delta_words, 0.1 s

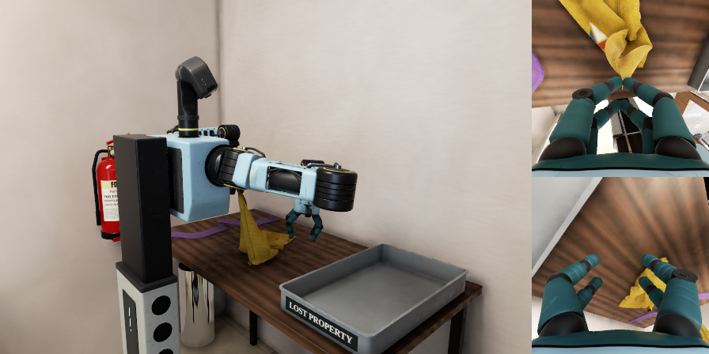R 120 402 1137, -10 98 17, -99 -11 4, 54, tips 18 -35 131, 19 35 131, -19 35 131, -19 -35 131. L -115 307 1363, 13 98 -15, 63 -20 -75, 0, tips 18 11 131, 19 -5 132, -19 -5 131, -19 5 131. Base. Camera 562, 0 18 98, 100 0 0

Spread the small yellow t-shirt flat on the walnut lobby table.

R left 10 down 4 away 3 tipnear 3 cw 7 open 1t500500500i500500500m500500500r500500500 L left 16 down 13 away 19 tipaway 0t500483492i500526484m500523486r500477486 B500500500
